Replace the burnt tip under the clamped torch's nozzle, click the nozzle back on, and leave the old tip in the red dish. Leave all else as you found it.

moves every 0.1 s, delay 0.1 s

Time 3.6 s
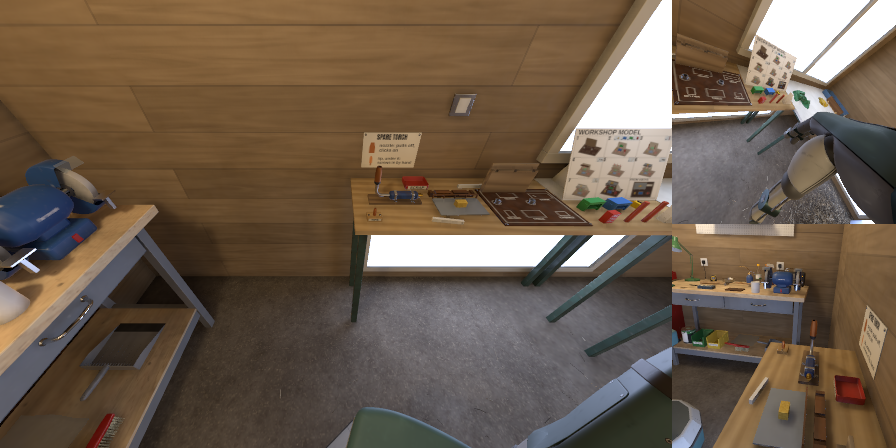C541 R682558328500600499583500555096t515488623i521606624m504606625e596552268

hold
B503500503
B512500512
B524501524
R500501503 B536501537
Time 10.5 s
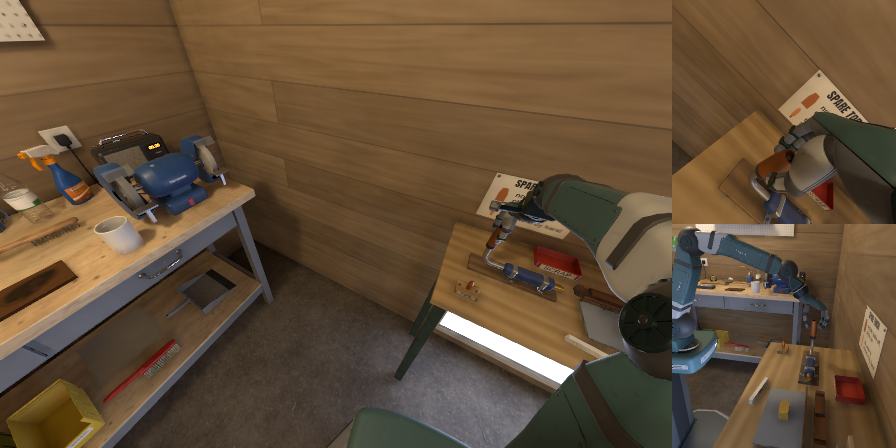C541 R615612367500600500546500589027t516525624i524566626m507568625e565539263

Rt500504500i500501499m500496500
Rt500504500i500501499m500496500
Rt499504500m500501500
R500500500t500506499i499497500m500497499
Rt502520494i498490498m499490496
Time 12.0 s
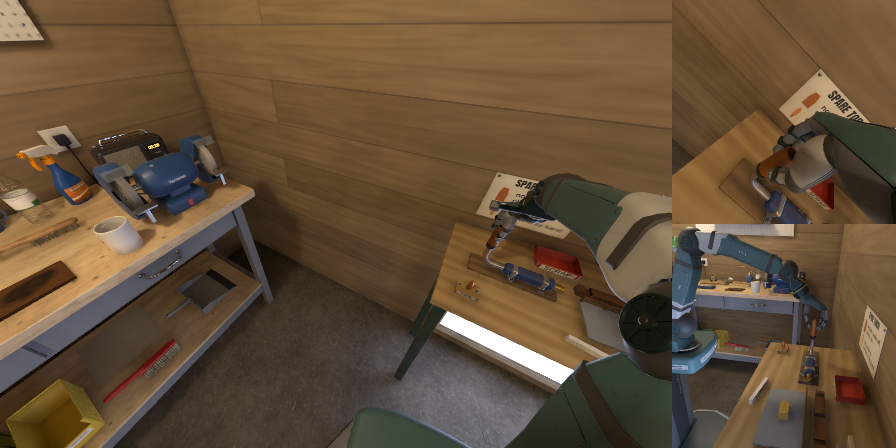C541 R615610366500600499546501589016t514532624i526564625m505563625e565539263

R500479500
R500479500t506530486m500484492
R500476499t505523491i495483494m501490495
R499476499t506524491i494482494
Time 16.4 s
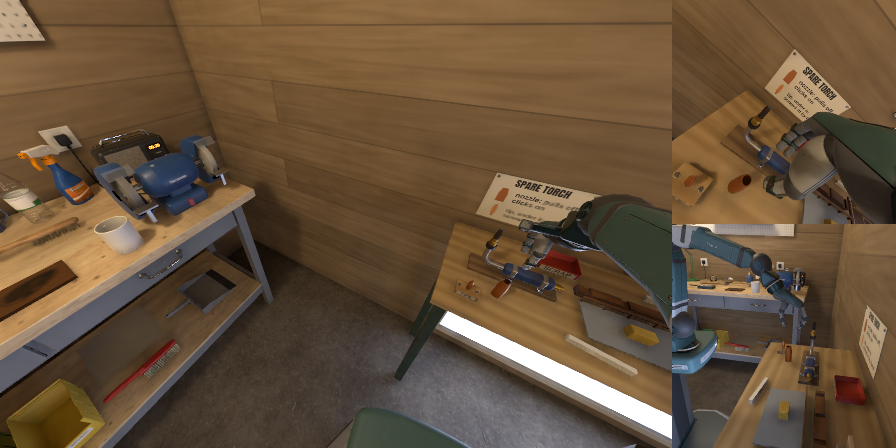C541 R617604343500600500556500583040t515519624i523574625m506574625e556535244

R494491549500493500500
R493512549500493500500
R493526541500495500500
R495530527500497500500
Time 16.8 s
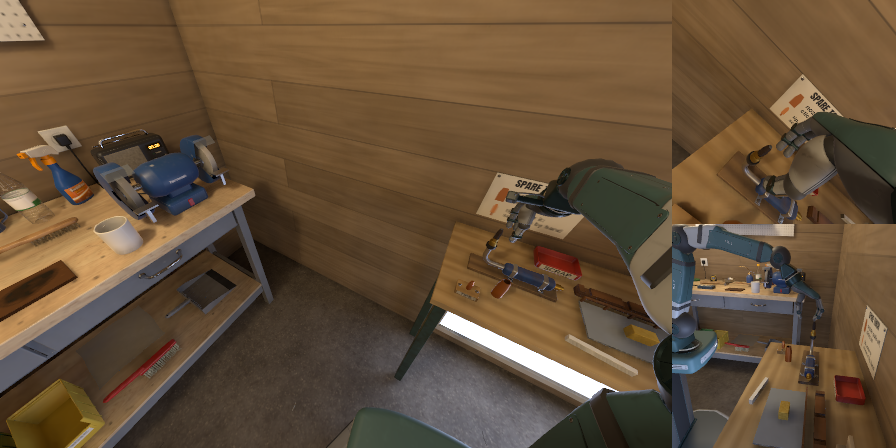C541 R615602361500600499548500588040t515519624i523574625m506574625e561537255

R496526515501498500500
R495515502
R493506492
R491500485
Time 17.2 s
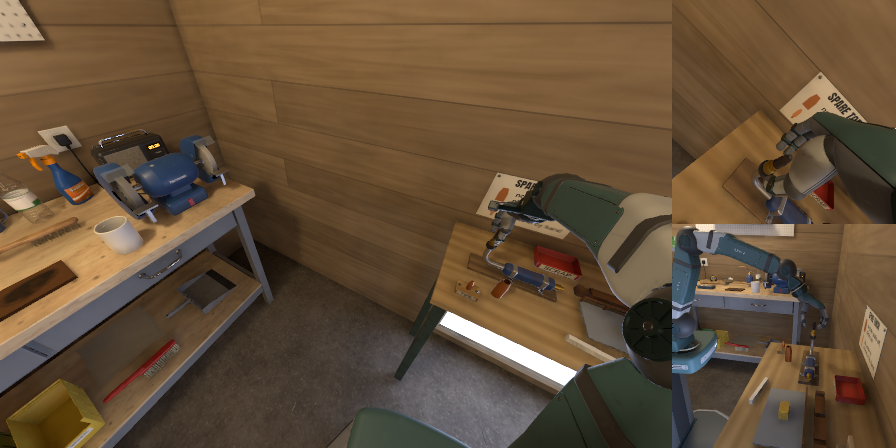C541 R613611365500600500546500589040t515519624i523574625m506574625e564538262

R489500483
R489500484
R490501485m500491499
R490501489499499500500m501483498
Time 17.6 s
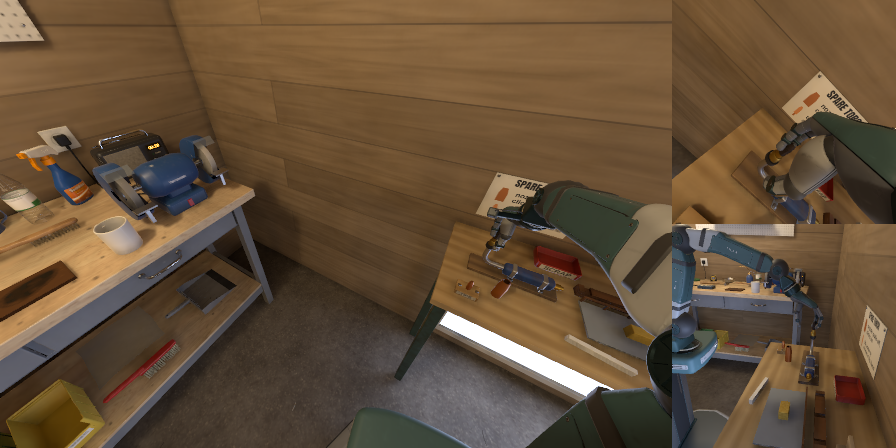C541 R610610360500600501546499589048t515519624i523574625m506590627e561537256

R491501494m501475497
R490502497498498501500m501469495
R489502499m502464494
R488502499499498501500m502461492
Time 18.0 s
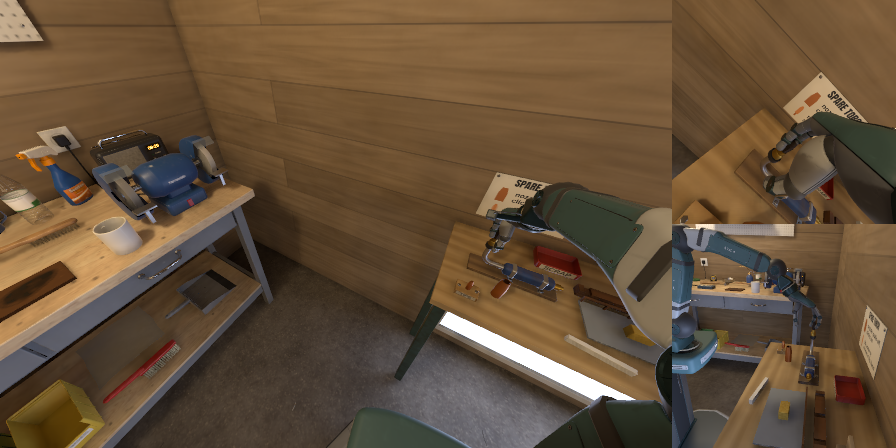C541 R608610359501600501545499590051t515519624i523574625m503596627e559536253

R486502499m503458490
R484502500499497501500m503455488
R482502501m504452486
R481502502498496500500m504450484
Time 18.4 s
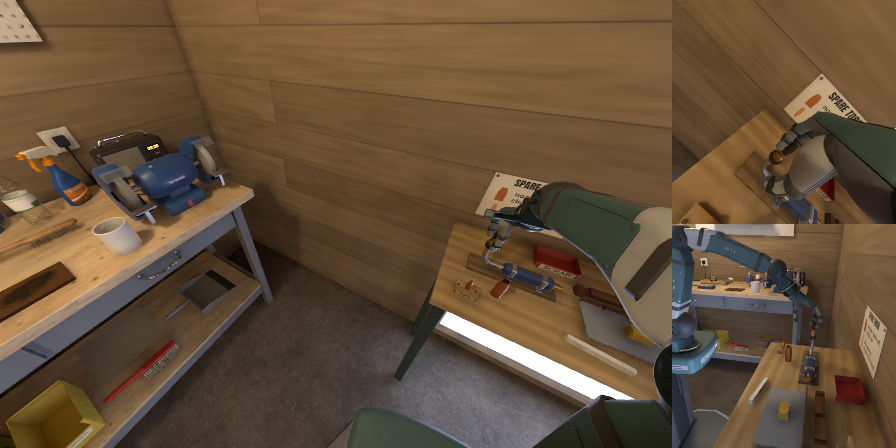C541 R607610359500600502544498590050t515519624i523574625m501594627e559536254

R479502503m505451483
R478502506498496501500
R480501506
R494499505500498500500m499504503
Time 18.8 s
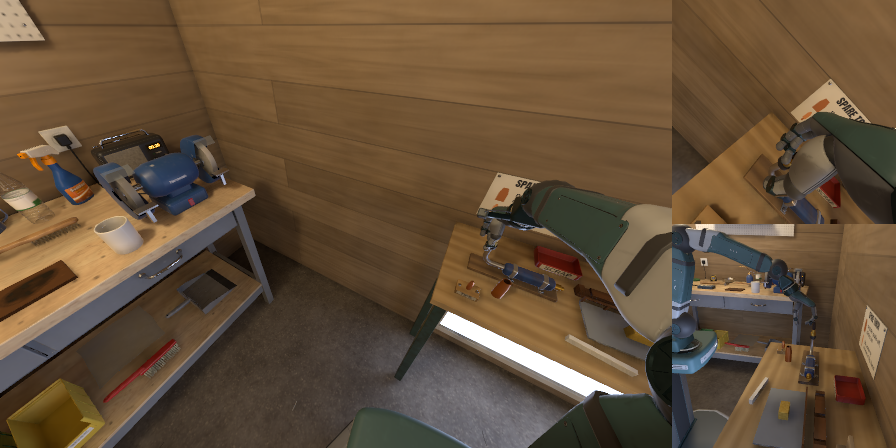C541 R604611361500600500542500591031t515519624i524574625m509557617e560536255

Rm502519511
R499500501m502523511
R499499500500500500500m500518506
R501500501t500506500i500494500m498501503
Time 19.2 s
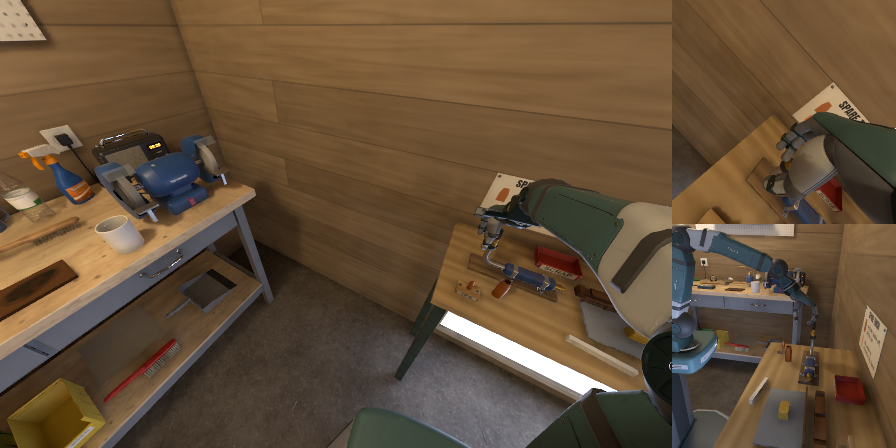C541 R603611362500600500540500592036t515520624i524575625m508566623e560537256

R503500507t500507500i500489500m498498502
R506500512m499497501
R510500515500501500500t500505500i500495500m500496500
R512500515t500504500i500498500
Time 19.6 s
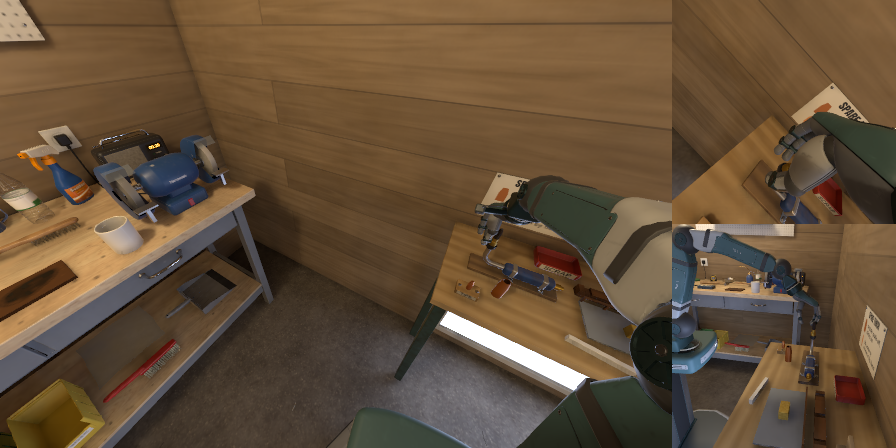C541 R604611366500600500540500591025t516526624i524565625m506567625e561537258

R514500512500502500500m500497500
R517500509500502500500t500507498i500495499m500497499
R519499507500503500500t499501500i500499500m500500501
R521500505500503500500t500507498i499496499m500496499
